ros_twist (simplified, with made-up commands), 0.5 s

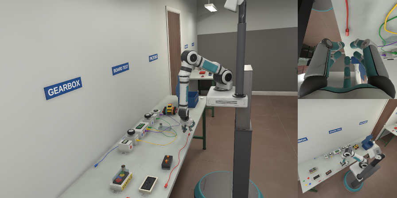R 326 104 87, 0 -64 -77, 59 -62 52, 36, tips 0 -26 146, 25 -8 146, 16 21 147, -16 21 146, -24 -8 147. Base. Camera -27 1761 843, 37 -89 -28, -93 -36 -8

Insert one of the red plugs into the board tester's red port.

twist: {linear: {x: -0.001, y: -0.048, z: -0.101}, angular: {x: -0.02, y: 0.00, z: -0.01}}
gripper: {position: 0.036}
thumb: {thumb_x: 0.000, thumb_y: 0.000, thumb_z: 0.000}
index: {index_x: 0.000, index_y: 0.000, index_z: 0.000}
middle: {middle_x: 0.000, middle_y: 0.000, middle_z: 0.000}
ring: {ring_x: 0.000, ring_y: 0.000, ring_z: 0.000}
little: {little_x: 0.000, little_y: 0.000, little_z: 0.000}
cmd_vel: {linear: {x: 0.000, y: 0.000}, angular: {z: 0.000}}
